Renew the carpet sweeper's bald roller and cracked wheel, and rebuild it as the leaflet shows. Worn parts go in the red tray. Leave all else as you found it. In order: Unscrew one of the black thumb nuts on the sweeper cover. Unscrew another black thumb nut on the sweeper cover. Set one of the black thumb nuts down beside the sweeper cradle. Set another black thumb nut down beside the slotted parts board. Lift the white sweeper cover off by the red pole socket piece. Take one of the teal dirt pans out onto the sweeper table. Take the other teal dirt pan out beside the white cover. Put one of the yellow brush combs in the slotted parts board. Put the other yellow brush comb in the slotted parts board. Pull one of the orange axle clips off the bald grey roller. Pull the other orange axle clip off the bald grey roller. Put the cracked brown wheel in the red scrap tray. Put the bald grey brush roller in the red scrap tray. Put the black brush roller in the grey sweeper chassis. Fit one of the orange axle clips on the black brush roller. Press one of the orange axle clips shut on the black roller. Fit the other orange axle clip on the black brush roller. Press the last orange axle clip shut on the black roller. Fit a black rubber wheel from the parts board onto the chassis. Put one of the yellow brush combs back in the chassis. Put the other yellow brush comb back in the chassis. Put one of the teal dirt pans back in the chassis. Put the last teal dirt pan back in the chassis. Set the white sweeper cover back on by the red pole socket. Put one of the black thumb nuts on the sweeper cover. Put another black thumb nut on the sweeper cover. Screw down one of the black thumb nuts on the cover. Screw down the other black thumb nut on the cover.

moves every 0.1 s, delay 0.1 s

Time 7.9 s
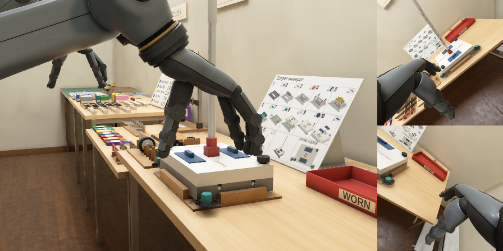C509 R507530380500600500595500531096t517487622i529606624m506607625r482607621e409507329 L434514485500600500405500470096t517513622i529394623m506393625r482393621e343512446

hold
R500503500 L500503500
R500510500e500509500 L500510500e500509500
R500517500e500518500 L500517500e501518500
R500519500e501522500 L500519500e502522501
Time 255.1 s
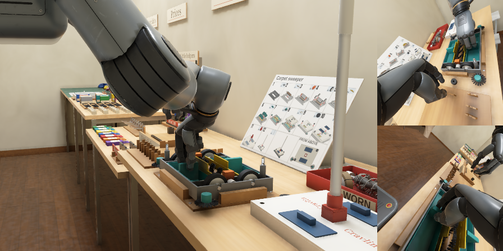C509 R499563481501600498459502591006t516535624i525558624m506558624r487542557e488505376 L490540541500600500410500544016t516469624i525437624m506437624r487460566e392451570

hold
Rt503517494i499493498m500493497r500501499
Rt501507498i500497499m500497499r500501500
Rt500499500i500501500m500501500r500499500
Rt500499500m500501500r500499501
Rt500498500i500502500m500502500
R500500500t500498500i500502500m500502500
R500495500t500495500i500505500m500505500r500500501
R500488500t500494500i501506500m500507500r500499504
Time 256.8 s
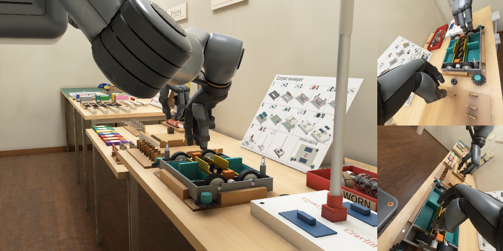C509 R508546462500600498471502596052t516513624i527581625m506581625r487541566e485495355 L490540541500600500410500544016t516469624i525437624m506437624r487460566e392451570

R523497451500509500500
R523498451500509500500e482479469
R523498450500510500500e481479472
R523498451500510500500
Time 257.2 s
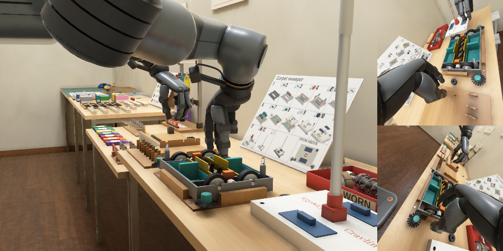C509 R518545441500600500485500599054t516512624i527582625m506583625r487541566e478485341 L490541542500600500410500544016t516469624i525437624m506437624r487460566e392451570

R523499455501512502500
R522501460503515505500
R520502465505519509500
R518503470507523511500
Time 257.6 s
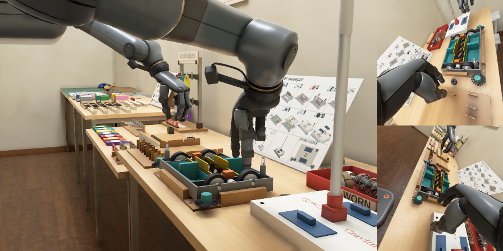C509 R528544422495600504506497600054t516512624i527583625m506583625r487541566e471478333 L490540541500600500410500544016t516469624i525437624m506437624r487460566e392451570

R518503472509525513500
R517504473509525513500
R517504473509525513500
R517504473508524513500
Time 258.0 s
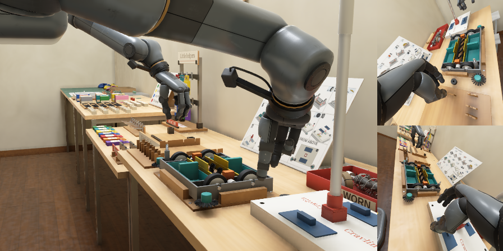C509 R535545412481596519539490592054t516512624i527583625m506583625r487541566e466479331 L490540541500600500410500544016t516469624i525437624m506437624r487460566e392451570

R518505473508524513500
R518505473509525513500
R517505475509525513500
R518504478508525512500
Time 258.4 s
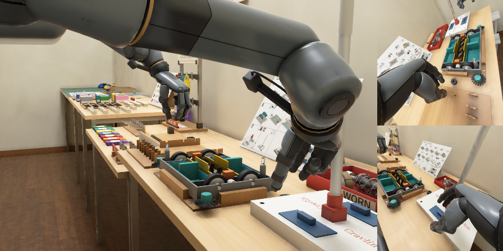C509 R544547399473586542575491566054t516512624i527583625m506583625r487541566e461481331 L490541541500600500410500544016t516469624i525437624m506437624r487460566e392451570

R521504484507523512500
R526503490506519510500
R536503503504511505500
R545503514
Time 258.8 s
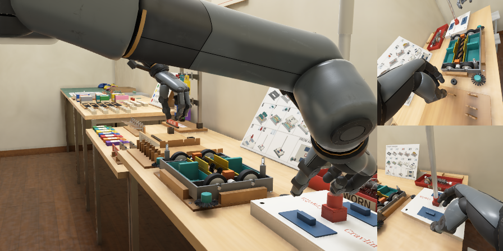C509 R554549394475577559592500539054t516512624i527583625m506583625r487541566e465485334 L490540541500600500410500544016t516469624i525437624m506437624r487460566e392451570

R543505523500501500500e538511524
R532509526
R515513522
R502514516
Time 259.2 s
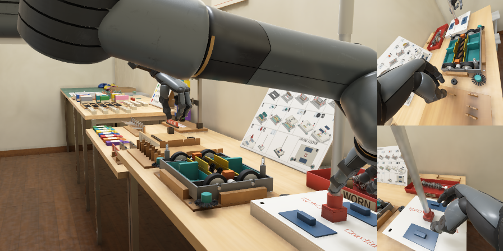C509 R570552404475576560593500538054t516512624i527583625m506583625r487541566e478490344 L490541542499600500410499544016t516469624i525437624m506437624r487460566e392451570

R497510508
R498505503
hold
R500501501
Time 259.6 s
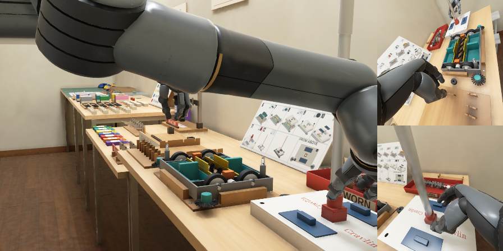C509 R569556407476576560593500538054t516512624i527583625m506583625r487541566e478491345 L490540541500600500410500544016t516469624i525437624m506437624r487460566e392451570

hold
hold
hold
R498506503
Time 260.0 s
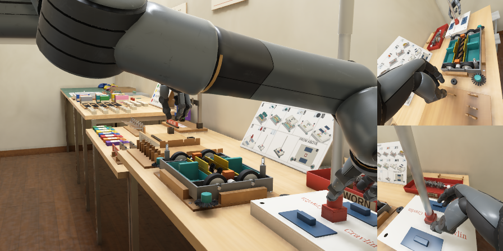C509 R569556408476576560593500538054t516512624i527583625m506583625r487541566e478491345 L490541541500600500410500544016t516469624i525437624m506437624r487460566e392451570

R496512508
R495516511500499500500
R495516511
R495514510
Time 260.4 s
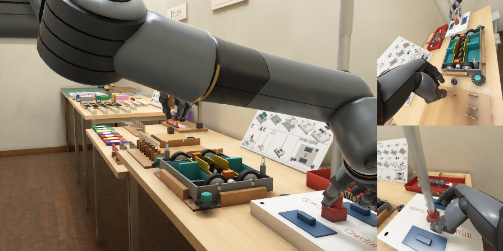C509 R568560411475576560592500538054t516512624i527583625m506583625r487541566e478493347 L490540541500600500410500544016t516469624i525437624m506437624r487460566e392451570

R496511509t501505500i500497500m500497500
R497508506t501507500i500495500m500495500
R498505504m500495500
R499503502t500505500i500495500m500495500
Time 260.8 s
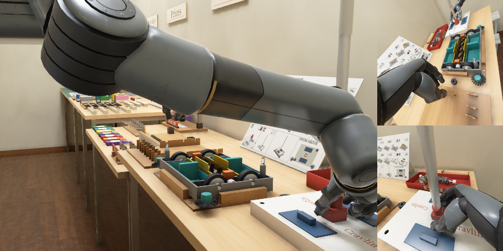C509 R566565414475576560592500538046t517516624i526579625m506579625r487541566e478496350 L490540541500600500410500544016t516469624i525437624m506437624r487460566e392451570

Rt500504500i500495500m500495500
Ri500495500m500495500
Rt500504500i500495500m500495500
Rt500504500i500495500m500495500
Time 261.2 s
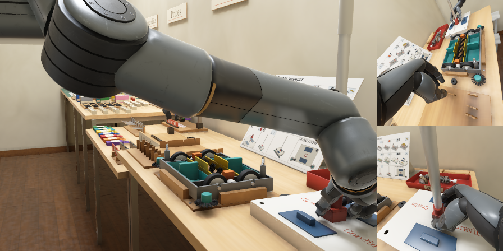C509 R566566415475576560592500538036t517521624i526573625m506574625r487541566e478496350 L490541541500600500410500544016t516469624i525437624m506437624r487460566e392451570

Rt500504500i500495500m500495500
Rt500504500i500495500m500495500
Rt499500500i500500501m500495500
Rt500503499i500499499m500499499
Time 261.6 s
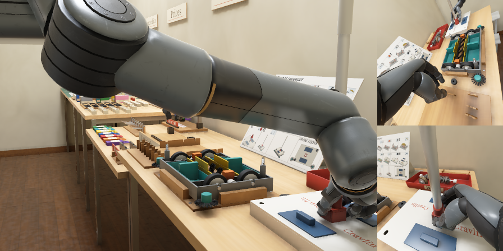C509 R566566415475576560592500538029t517524624i526569625m506569625r487541566e478496350 L490541541500600500410500544016t516469624i525437624m506437624r487460566e392451570

Rt501509498i500496499m500497499r500500499
Rt501515496i499493498m500495498r500500497
Rt501517496i499492499m500493498
Ri499492498r500500497
Rt501511498i500495499m500495499r500500497
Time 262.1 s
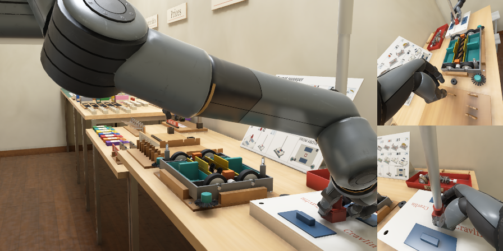C509 R566566415475576560592500538026t517526623i525568625m506568624r487541563e478496350 L490540541500600500410500544016t516469624i525437624m506437624r487460566e392451570

R500499501
R500492501r500500497
R500482500m500495498
R501471500t502513497i500494499m500494498r500501497
R500463500t503514496i499493498m500493497
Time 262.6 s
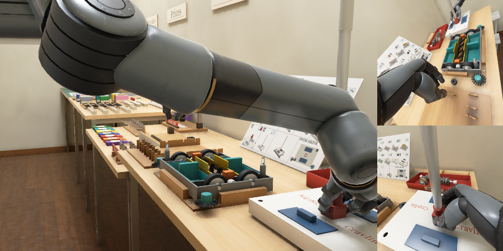C509 R566561415475577559592500538027t516525624i525568625m506568625r487541560e477494347 L490541541499600500410499544016t516469624i525437624m506437624r487460566e392451570

R499455502t503516496i499492498m500492497r500501498e499478481
R497451504r500501498e499475480
R489458515e497479484
R481468527r500501499
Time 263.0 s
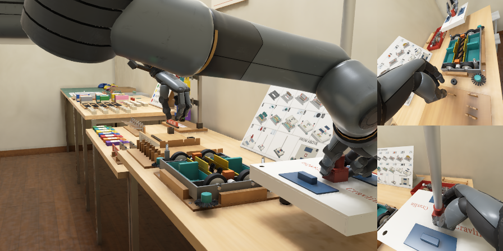C509 R565543416476577559592500538026t517526623i525568625m506568625r487542557e476484339 L490541541499600500410500544016t516470624i525437624m506437624r487460566e392451570

R474483536
R471494540
R470499542500499500500
R470500542
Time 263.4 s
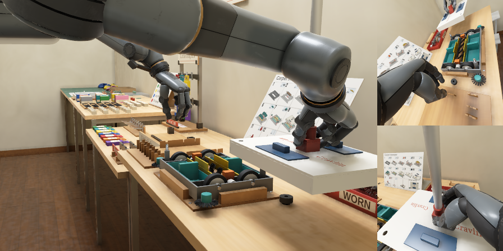C509 R554537432475577559592500539026t517526623i525568625m506568625r486543556e474485338 L490541541499600500410500544016t516469624i525437624m506437624r487460566e392451570

R470500541
R470500541
R470499542501499500500
R470499541
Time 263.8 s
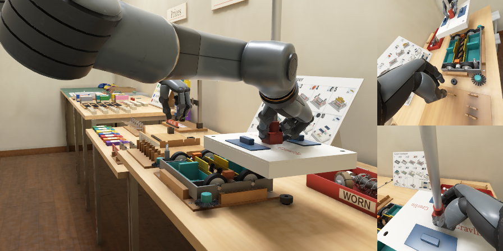C509 R542537447475577559592500539026t517526623i525568625m506568625r486543556e471493343 L490541541499600500410499544016t516469624i525437624m506437624r487460566e392451570

R470500541
R470500541
R470500541
R470499541500499500500
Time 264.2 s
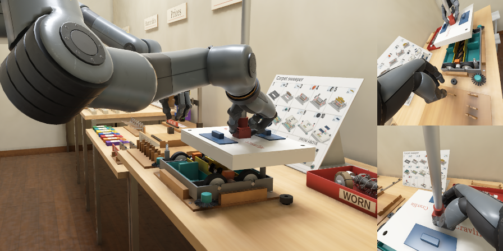C509 R527537468474576559592500540026t517526623i525568625m506568625r486543556e465507356 L490541541499600500410499544016t516469624i525437624m506437624r487460566e392451570

R471500539
R474502535
R482508524
R491514512
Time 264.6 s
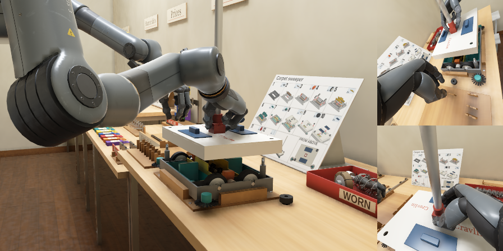C509 R515538484473576559591500541026t517526623i525568625m506568625r486543556e461515368 L490541542499600500410500544016t516469624i525437624m506437624r487460566e392451570

R497516503
R499515500
R500510499
hold
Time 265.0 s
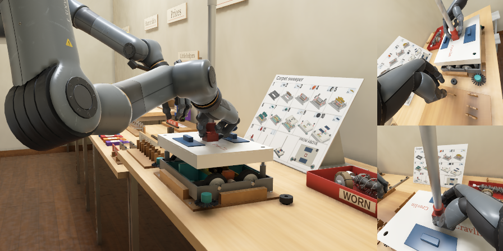C509 R514545486473576559591500541026t517526623i525568625m506568625r486543556e459516369 L490541541499600500410500544016t516469624i525437624m506437624r487460566e392451570

R500500500
hold
R499500499
hold
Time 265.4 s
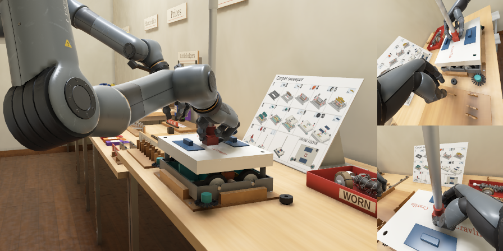C509 R514546486473576559591500541026t517526623i525568625m506568625r486543556e459516369 L490541542499600500410500544016t516470624i525437624m506437624r487460566e392451570

Rt504515496
R500498500
hold
hold
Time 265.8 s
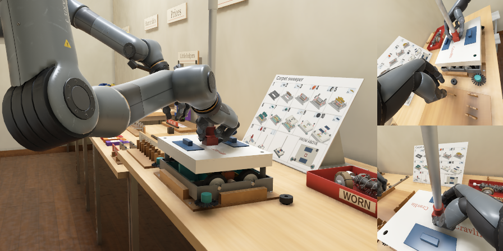C509 R514546486473576559591500541026t518525623i525568625m506568624r486543556e459516369 L490541541499600500410500544016t516469624i525437624m506437624r487460566e392451570

hold
hold
R501500499
R502501500
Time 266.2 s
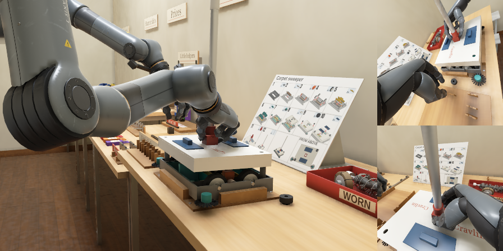C509 R514546486473576559591500541026t518525624i525568625m506568624r486543556e459516369 L490541541499600500410500544016t516469624i525437624m506437624r487460566e392451570

R503502500500501500500
R502502501t501516496
R501502500
R500502500
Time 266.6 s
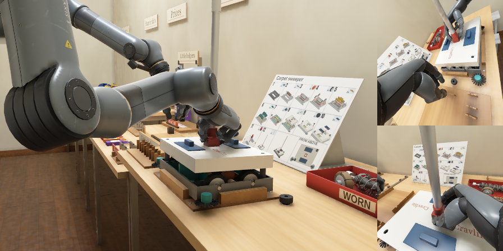C509 R515547486474576559592501540026t518526623i525568625m506568624r486543556e459516370 L490541541499600500410500544016t516469624i525437624m506437624r487460566e392451570

R500504499
R500505499
R500504499
R499504500
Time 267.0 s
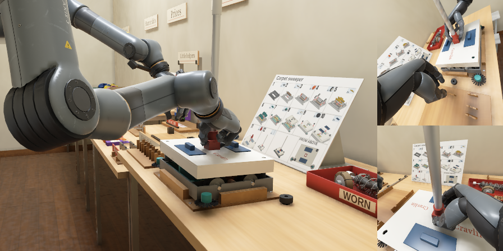C509 R515549486474576559592500540026t517526623i525568625m506568625r486543556e458516370 L490541541499600500410500544016t516469624i525437624m506437624r487460566e392451570

R499505500
R500505499
R500504499
R500504499
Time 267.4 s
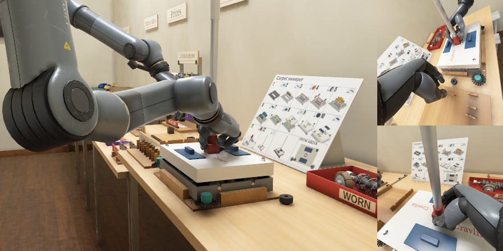C509 R515552486474576559592500540026t517526623i525568625m506568624r486543556e458516370 L490541542499600500410500544016t516469624i525437624m506437624r487460566e392451570

R500504500
R500504500
hold
hold
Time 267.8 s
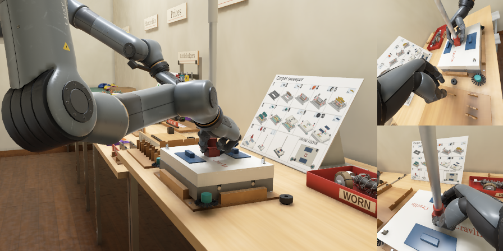C509 R515553486474576559592500540026t517526623i525568625m506568624r486543556e458516371 L490540541500600500410500544016t516469624i525437624m506437624r487460566e392451570

hold
R500499500500500500500
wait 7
R500501500t502512498i500495499m500494498 L502501498500496500500t500503500i500497500m500496500
R500502500t501504499i500498499m500498499 L505502496500491500500t500509500i501491500m500491500
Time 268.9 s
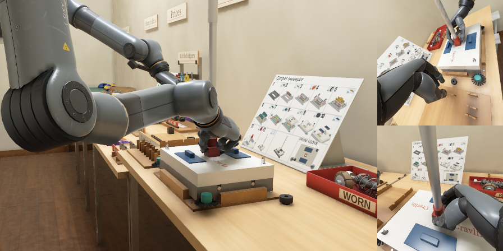C509 R515553486474576559592500540026t517525623i525568625m506568624r486543556e457516371 L490541541500600500410500543016t516470624i525437624m506437624r487460566e392451570

Rt500499500i500501500m500501500 L507503494500487500500t500513500i501487500m500487500
Rt500499500i500501500m500501500 L508504493500485500500
Rt500498500i500502500m500502500 L508504493500485500500
R500500498t500498500i500503500m500503500 L508504493501485500500
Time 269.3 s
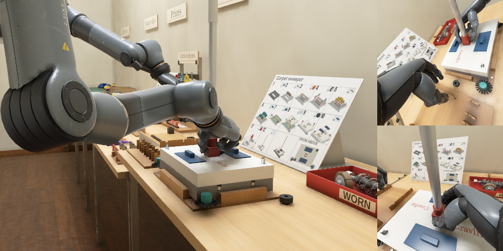C509 R515554486474576560592500540030t517523624i526570625m506569624r486543556e457516371 L493542538499600499403499522041t516482624i526424624m506424624r487460566e390461569

R502493493t500494500i501506500m500507501r500499502 L508504493501484499500
R506484486t500490500i501509500m500513500r500499505 L509503493500484499500
R508475480t500492500m500509500r500499505 L508503494500484500500
R511472477499499500500t500499500i500501500m500501500r500499505 L507504494500484500500
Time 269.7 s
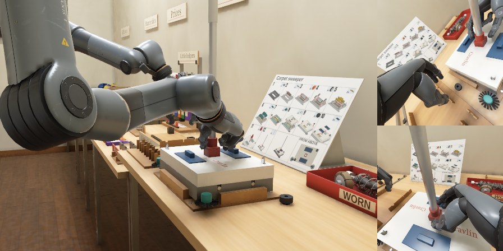C509 R517549482474576559592500540045t517516624i526577625m506578625r487542559e458515368 L496544536500600499400500502043t516483624i526424624m506424624r487460566e390470566

R518477476494497497500m500496500r500499505 L506505494500485500500
R526486476489494494500i500497500r500499505 L506506494501485500500
R533496477485492491500 L506507495501485500500
R537503478482490489500 L506507496500485500500
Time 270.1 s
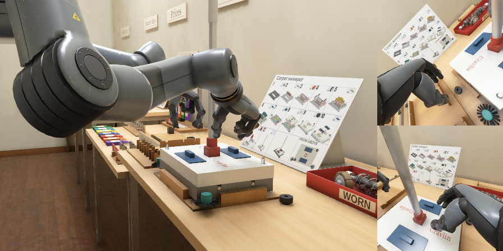C509 R528541470477586546588498547043t517517624i526576625m506576624r487541566e471506358 L499547533500600500403499475043t516483624i526424624m506424624r487460566e392485560

R538506479480490488500 L506509495500488500500
R537507479480490487500 L505512495500492500500
R535509480480490487500 L504516496500496500500
R532511481481490488500 L503519497
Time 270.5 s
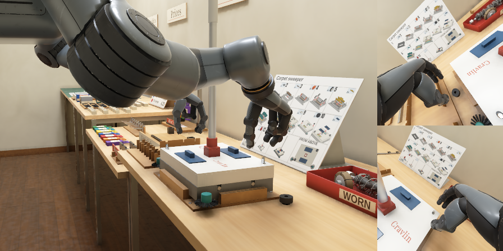C509 R544545460491598515579498561043t517517624i526576625m506576624r487541566e485498359 L502552531499600499407499463043t516483624i526424624m506424624r487460566e395492556

R525517485486493491500 L503520498
R517524490491496494500 L502520499
R509530494496498497500 L500520500
R504532497499499499500 L499519500
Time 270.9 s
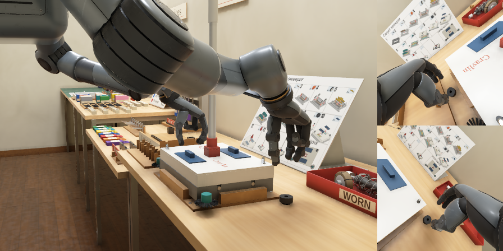C509 R553555455500600500574500567043t517517624i526576625m506576624r487541566e488497362 L503561530499600499407499463043t516483624i526424624m506424624r487460566e396496553

R500529499 L499515500
R499523500 L500511499
R500514500 L500507500
R500506500
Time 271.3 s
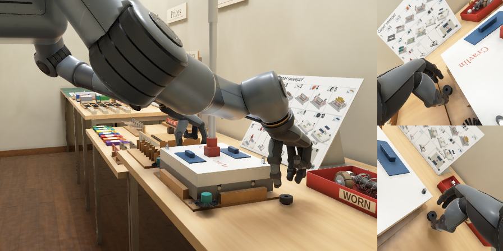C509 R553565454500600500574500567043t517517624i526576625m506576624r487541566e487500364 L503566530499600499407499463043t516483624i526424624m506424624r487460566e396498551

R500501500 L500501500
hold
Re502498499
R500500500
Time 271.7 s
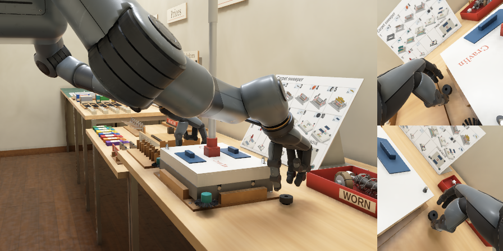C509 R553566454500600500574500567043t517517624i526576625m506576624r487541566e487500364 L503566531499600499407499463043t516483624i526424624m506424624r487460566e396498551

R500500500
hold
hold
R500507500 L500507500
R500515500 L500514500e502503497
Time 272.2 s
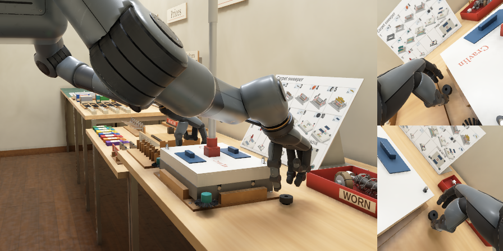C509 R553567454500600500574500567043t517517624i526576625m506576624r487541566e487500365 L503567531499600499407499463043t516483624i526424624m506424624r487460566e396499551

R500517500 L500516500e502504497
R500514500t500502500i500497500m500497500 L500513500t501496500i500502500m500502500e501504496
R499510500t500505500i500495500m500495500 L500510500t501494500i500504500m500504500e500503497
R499506499 L500506500m500504500e500502498
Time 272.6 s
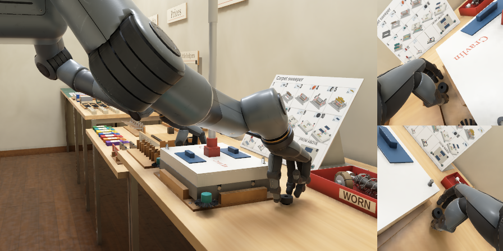C509 R553573455500600500574500567038t517519624i526574625m506574624r487541566e486502367 L503573531499600499407499463038t517480624i526425624m506425624r487460566e397500549

R500504499t500505500i500495500m500495500 L500503500t500496500i500504500m500504500e500502499
Rt500504500i500495500m500495500 L499502500t500496500i500504500m500504500e500501499
Rt499504500i500495500m500495500 L500501500m500504500e500500499
R500500500t499505500i500495500m500495500 L500500500500499500500t500496500i500503500m500504500e500500499
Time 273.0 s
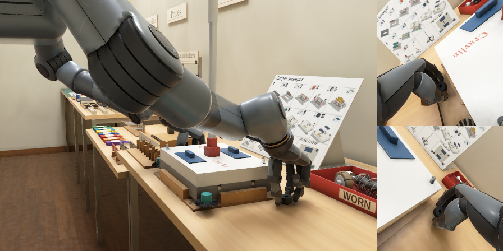C509 R553574454500600500574500567028t517523624i525568625m506568624r487541566e486503367 L503574530499600499407499463029t517476624i526430624m506430624r487460566e397501549

Rt500505500i500495500m500495500 Lt500496500i500504500m500504500
Rt500500499i500498500m500495500 Lt500496500m500504500
Rt501504498m500499499 L500500500t500501500i500504500m500499500
Rt501510498i500497499m500498499r500500498 Lt500499499i500499500m500501500
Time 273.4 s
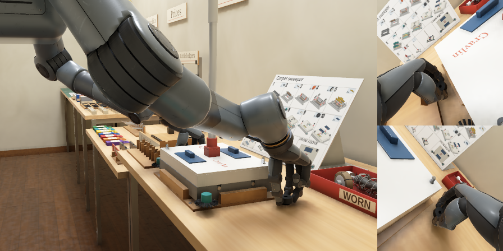C509 R553574454500600500574500567024t517524623i525565625m506564625r487541566e485502367 L503574530499600499407499462024t517474624i525433624m506433625r487460566e397501548

Rt501514497i500496498m500497498r500500497 Lt500494498i500501500m500502499
Ri500495498m500495498 Lt501488497i500502499m500505498r500500497
R500498500i499493499m500494498r500500497 L500498500t500491498
R500485501i499493499r500500497 L500490500500501500500i500503499m500504499r500500497
